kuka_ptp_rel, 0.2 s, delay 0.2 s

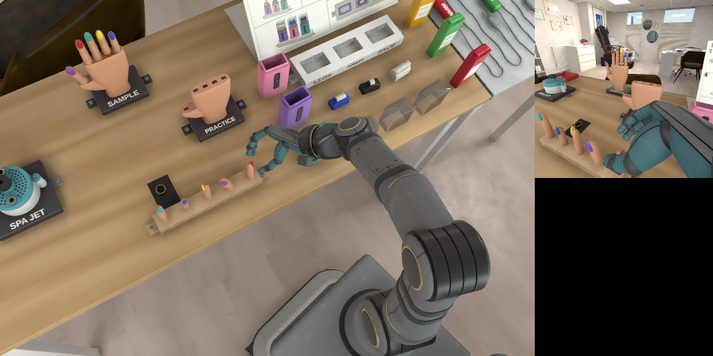R joints 28 3 -2 127 73 47 -56, 452 -40 144, 11 67 -74, 98 -20 -3, 31, tips 12 18 105, 17 61 105, 3 61 105. Torso joints 494. Base. Camera 177 239 1061, 24 -27 -93, -69 -73 3

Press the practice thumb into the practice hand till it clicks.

PTP_REL {A1 -1.28, A2 3.34, A3 1.38, A4 -0.98, A5 2.45, A6 -2.15, A7 -2.88}
GRIP(30.8)
